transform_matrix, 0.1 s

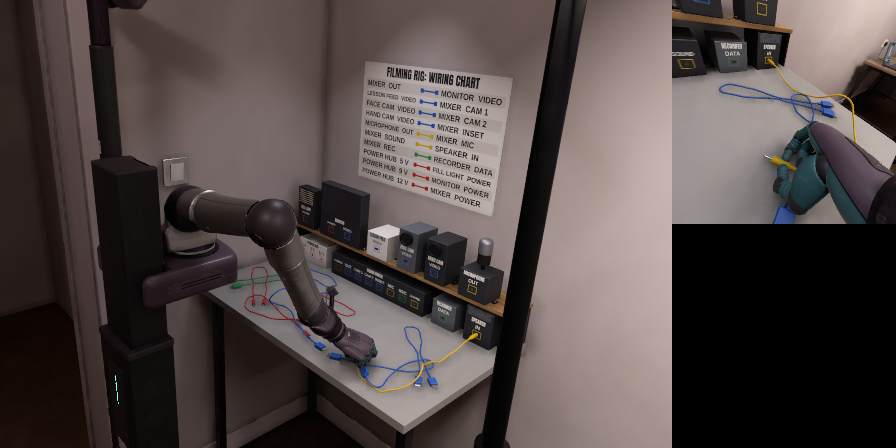R 379 -314 -3, 34 23 -91, 57 -82 1, 0, tips 18 36 106, 19 55 109, 7 45 63, -10 43 57, -21 38 54. Base. Camera -594 -1186 858, 66 67 -34, 72 -69 5
matrix: 0.750 0.568 0.339 0.379 0.521 -0.823 0.227 -0.314 0.408 0.006 -0.913 -0.003; gripper: 0.000; thumb: 0.018 0.036 0.106; index: 0.019 0.055 0.109; middle: 0.007 0.045 0.063; ring: -0.010 0.043 0.057; little: -0.021 0.038 0.054
base: 0.000 0.000 0.000

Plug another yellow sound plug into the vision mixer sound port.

matrix: 0.750 0.568 0.339 0.379 0.520 -0.823 0.229 -0.313 0.409 0.005 -0.913 -0.004; thumb: 0.021 0.063 0.085; index: 0.026 0.029 0.084; middle: 0.007 0.044 0.063; ring: -0.011 0.043 0.056; little: -0.020 0.038 0.055
